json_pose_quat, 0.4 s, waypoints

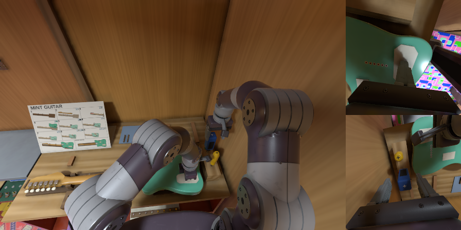R 430 -250 255, 1 0 -100, 0 100 0, 66. L 324 -114 87, 0 0 -100, -100 1 0, 0. Base. Camera 21 -8 811, 72 -7 -69, -10 -99 0
{"right": {"position": [0.430, -0.250, 0.255], "rotation": [0.007, 0.001, 1.000, 0.000], "gripper": 0.066}, "left": {"position": [0.324, -0.114, 0.087], "rotation": [0.002, 0.705, -0.709, 0.002], "gripper": 0.000}, "base": [0.000, 0.000, 0.000]}

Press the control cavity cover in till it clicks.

{"right": {"position": [0.430, -0.250, 0.254]}, "left": {"position": [0.324, -0.113, 0.086], "rotation": [0.003, 0.705, -0.709, 0.000]}}
